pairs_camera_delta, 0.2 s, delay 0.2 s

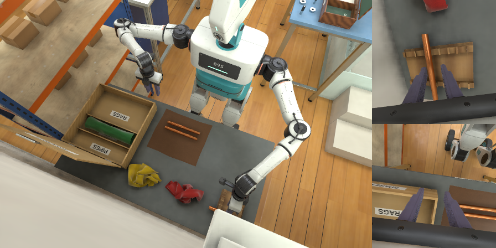R -181 -180 1216, 2 41 91, 92 34 -17, 49. L 204 402 1038, -10 66 75, 37 -67 64, 34. Base. Camera 1983, -2 -41 -91

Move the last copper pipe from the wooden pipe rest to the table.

R: position x=+0 y=+0 z=+0 | L: position x=+6 y=+30 z=+13 rotation rx=-0.3 ry=+0.0 rz=-0.1 | base forward=+0 left=+0 turn_left=+0.0
